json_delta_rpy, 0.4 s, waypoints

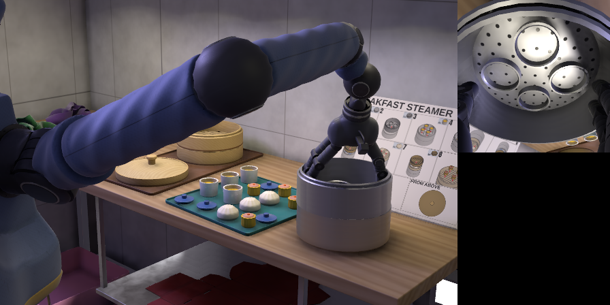R 436 -783 969, 34 16 -93, -43 90 -1, 152, tips 0 -87 179, 15 89 179, -15 89 179. Base. Camera -1017 -1061 1455, 89 35 -28, 37 -93 0

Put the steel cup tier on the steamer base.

{"arm": {"position": {"x": -0.1, "y": 0.9, "z": -0.8}, "rotation": {"roll": 0.1, "pitch": 0.1, "yaw": -0.3}, "grip": 0.90, "thumb": {"thumb_x": 0.0, "thumb_y": 7.9, "thumb_z": -2.3}, "index": {"index_x": 0.0, "index_y": -11.0, "index_z": -0.8}, "middle": {"middle_x": 0.0, "middle_y": -12.4, "middle_z": -0.4}}}
